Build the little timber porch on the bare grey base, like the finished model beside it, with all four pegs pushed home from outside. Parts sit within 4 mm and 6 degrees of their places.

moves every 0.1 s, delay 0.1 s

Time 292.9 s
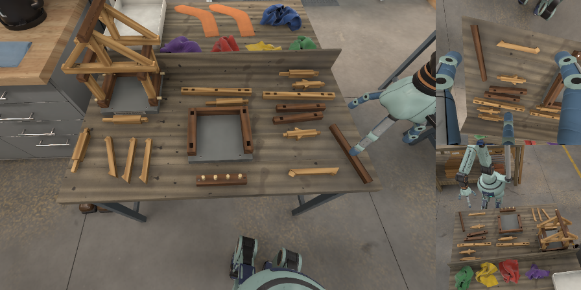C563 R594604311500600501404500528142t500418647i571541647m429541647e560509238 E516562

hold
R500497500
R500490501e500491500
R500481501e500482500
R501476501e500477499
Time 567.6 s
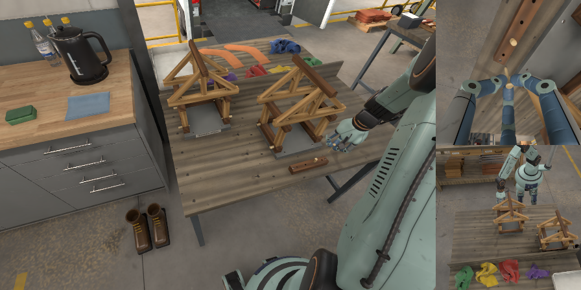C554 R614656363497598519471481594007t500490646i510506646m490506646e580534302 E483553

B500485500
B500484500
B500482500
B500480500
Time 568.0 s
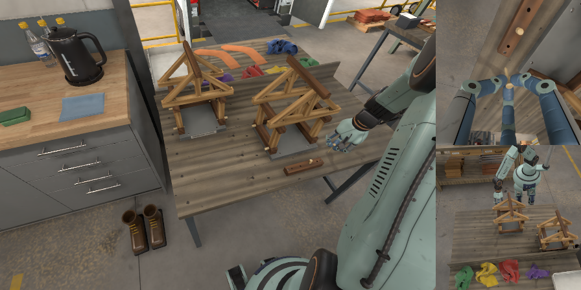C554 R614656363496598519471481594007t500490646i510506646m490506646e580534302 E483553

B500479500
B500477500
B500475501
B500474501
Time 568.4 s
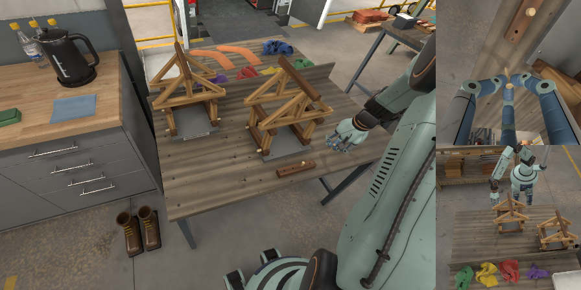C554 R614656363497598519471481594007t500490646i510506646m490506646e581534302 E483553

B500472500
B500470500
B500469500
Ri486494492m514491491 B500468500
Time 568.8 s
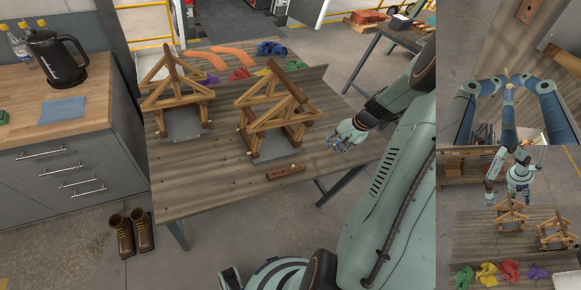C554 R614656363496598519471481594007t500490646i510506646m490506646e581534302 E483553

B500467500
B500466500
B500464500
B500464500
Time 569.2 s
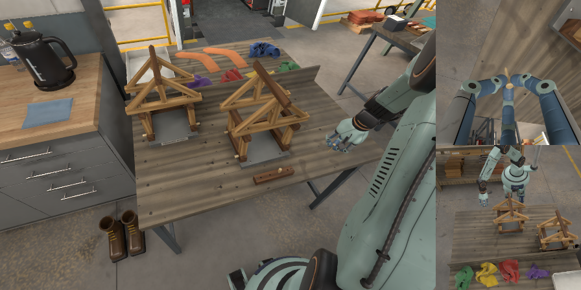C554 R614656363497598519471481594007t500490646i510506646m490506646e581534303 E483553

B500463500
B500462500
B500461501
B500461501
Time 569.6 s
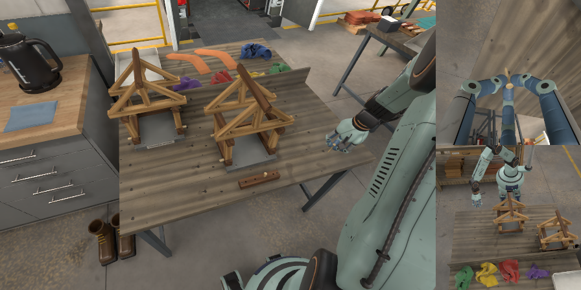C554 R614656363497598519471481594007t500490646i510506646m490506646e582534303 E483553

B500461500
B500461500
B500460500
B499460500
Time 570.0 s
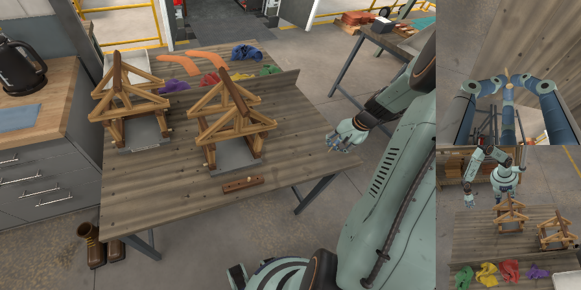C554 R614656363497598519471481594007t500490646i510506646m490506646e582534303 E483553

B499460500
B500460500
B500460500
B500461501
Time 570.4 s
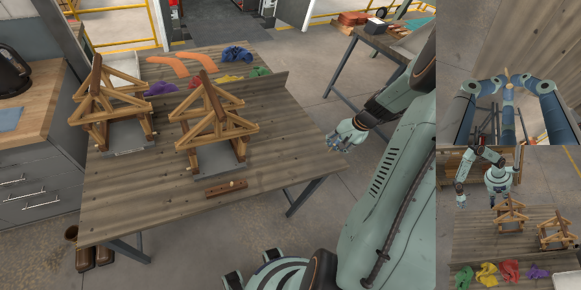C553 R614656363497598519471481594007t500490646i510506646m490506646e582534303 E483553

B500462501
B500462500
B500463500
B500463500
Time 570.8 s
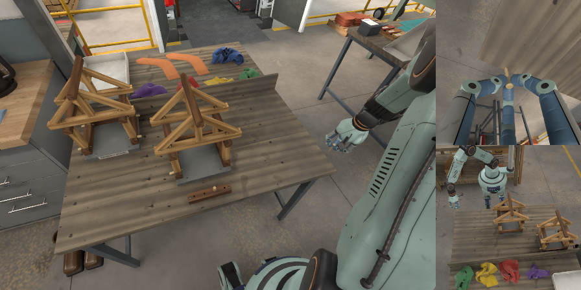C554 R614656363496598519471481594007t500490646i510506646m490506646e581534302 E483553

B500464500
B500465500
B500467500
B500468500
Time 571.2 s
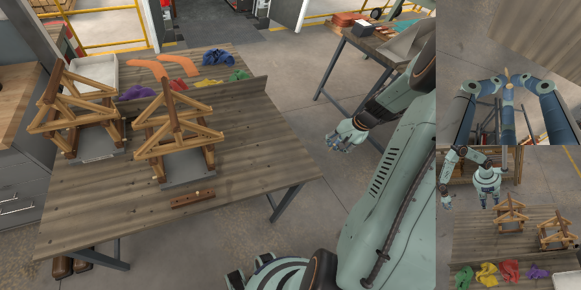C554 R614656363496598519471481594007t500490646i510506646m490506646e579534302 E483553

B500469500
B500470501
B500471501
B500473500
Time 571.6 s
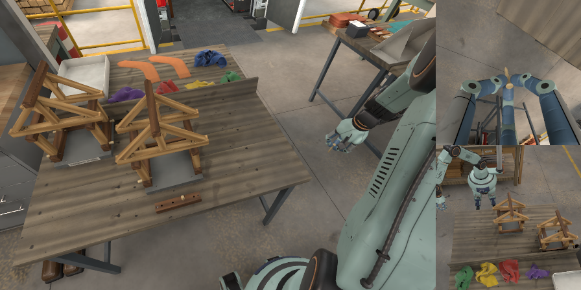C554 R614656363496598519471481594007t500490646i510506646m490506646e581534302 E483553

B500475500
B500476500
B500478500
B500480500
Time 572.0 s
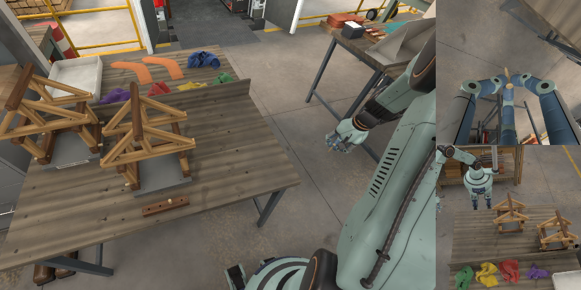C554 R614656363496598519471481594007t500490646i510506646m490506646e581534302 E483553

B500482500
B500483500
B500485500
B500487500
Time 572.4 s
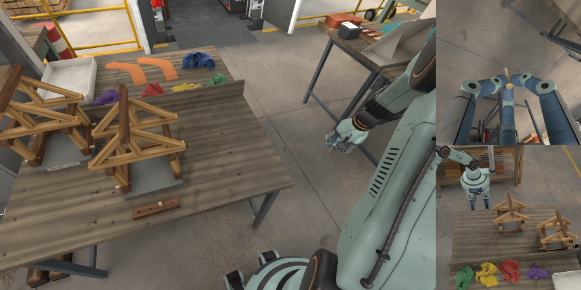C554 R614656363496598519471481594007t500490646i510506646m490506646e580534302 E483553

B500489500
B500492500
B500494500
B500495500
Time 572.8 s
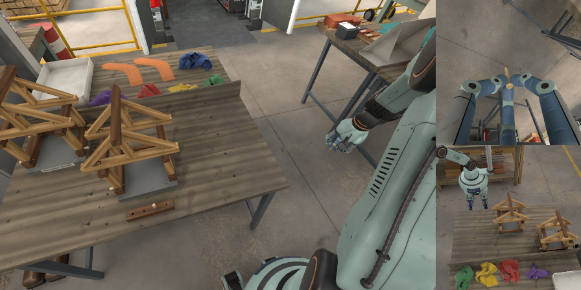C554 R614656363496598519471481594007t500490646i510506646m490506646e579534302 E483553

hold
hold
hold
R492502499499502503500
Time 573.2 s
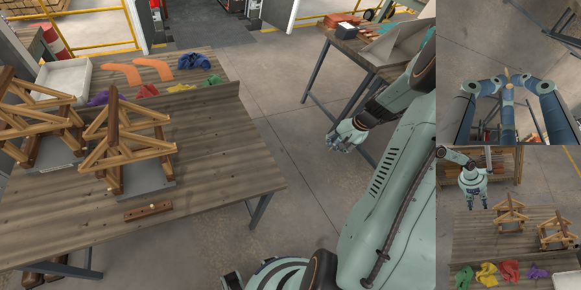C554 R614656363496598519471481594007t500490646i510506646m490506646e579534302 E483553

R484504499498505506500
R474506498496508509500
R464508497495510512500
R455510496493512515500i486492491m515491490
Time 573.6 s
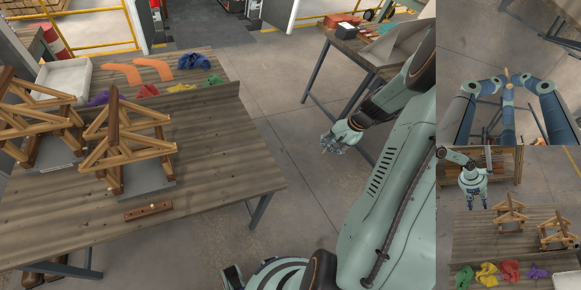C554 R605658363488598515482483597007t500490646i510506646m490506646e578535304 E483553

R448511496490514518500
R445510496488515519500t500513493i484491490m517490489
R443510496487516519500t500515492i482490488m519489487
R442510495485516519500i481490488
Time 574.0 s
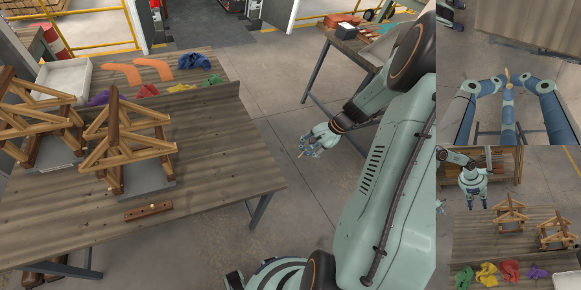C554 R581663361465593506506496600006t500490646i510506646m490506646e575539309 E483553

R443510495483516519500
R443510496481515518500m519488487
R443510496480515518500
R442511496478515518500
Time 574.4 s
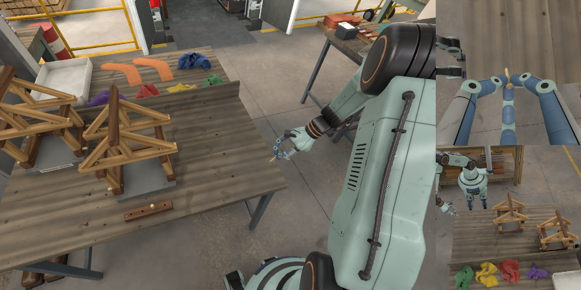C554 R555667358441581493527527592006t500490646i510506646m490505646e571547317 E483553

R443511496477514517500
R442510496476512515500
R442510495476511514500
R441511495475510513500
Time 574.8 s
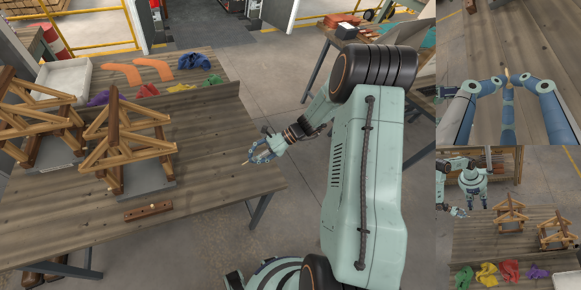C554 R529671356422560482532564570006t500490646i510506646m490505646e564560327 E483553

R442511496475509513500
R441510495476508512500
R441509495477507510500
R442509495478506508500
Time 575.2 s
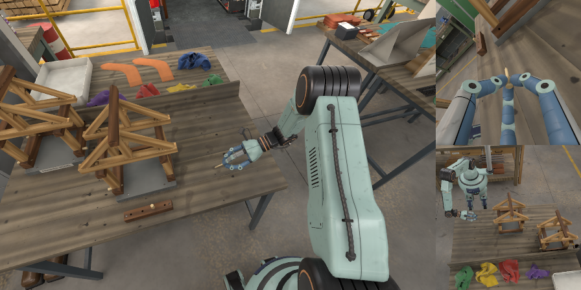C554 R503674354411537474526589537006t500490646i510506646m490505646e553575334 E483553

R445508495480505507500
R450506494484504506500
R459505494488503505500
R469503495
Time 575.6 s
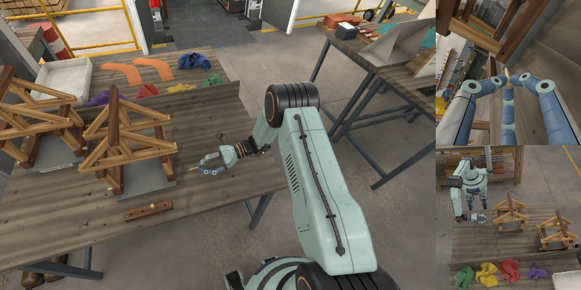C554 R480677351406520471518598510006t500490646i510506646m490505646e540585336 E483553

R479502496498501501500
R489500497t499513493i484492490m517490489
Rt499511495i486494492m514492492
hold
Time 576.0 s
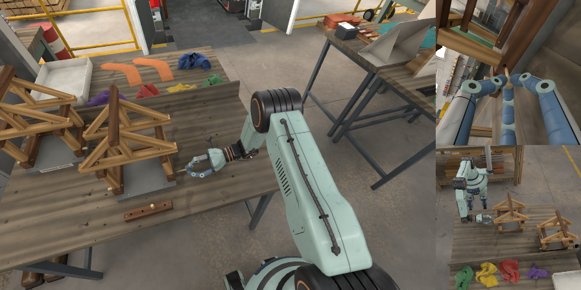C554 R472677349406517472516598505006t500490646i510506646m490506646e536586335 E483553

hold
R498500500500499501500m514491491
R496501500500499502500
R496501500500499502500
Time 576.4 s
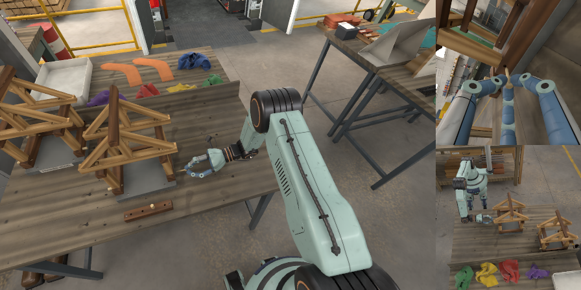C554 R471677349406516471515599506007t500490647i510506646m490506646e535587335 E483553

R496500499
R496500499
R497500499
R497500499
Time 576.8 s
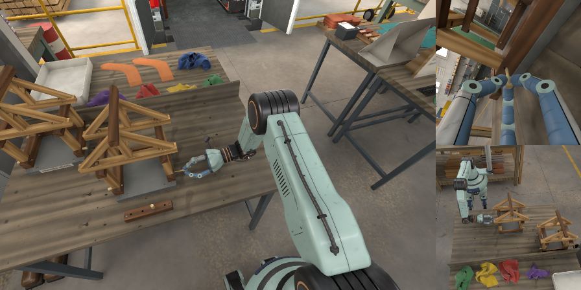C554 R470677349406515470514599506007t500490647i510506646m490506646e534588335 E483553

R497500499
R498500499
hold
hold
